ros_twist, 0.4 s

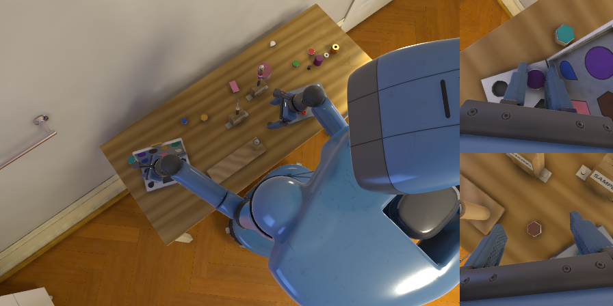R 352 -120 874, 38 33 -87, 65 -76 0, 94. L 530 397 811, 45 36 -82, 62 -78 0, 28. Base. Camera 95 359 2089, 20 -19 -96, -67 -74 1

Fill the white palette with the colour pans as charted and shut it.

right_twist: {linear: {x: 0.000, y: 0.000, z: 0.000}, angular: {x: 0.00, y: 0.00, z: 0.00}}
right_gripper: {position: 0.094}
left_twist: {linear: {x: 0.000, y: -0.001, z: -0.003}, angular: {x: 0.00, y: 0.00, z: 0.00}}
left_gripper: {position: 0.043}
cmd_vel: {linear: {x: 0.000, y: 0.000}, angular: {z: 0.000}}
